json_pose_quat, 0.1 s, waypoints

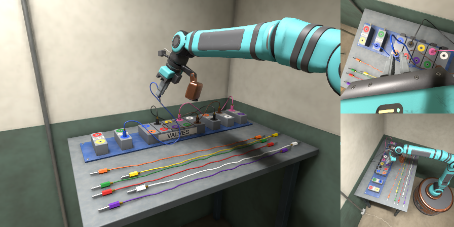R 822 94 233, 45 25 -86, 49 -87 0, 14. Base. Camera 8 513 452, 82 -47 -32, -50 -87 0
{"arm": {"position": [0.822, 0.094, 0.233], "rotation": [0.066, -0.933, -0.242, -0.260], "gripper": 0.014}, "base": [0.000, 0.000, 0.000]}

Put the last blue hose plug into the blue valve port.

{"arm": {"position": [0.891, 0.124, 0.212], "rotation": [0.070, -0.916, -0.188, -0.349], "gripper": 0.000}, "base": [0.000, 0.000, 0.001]}
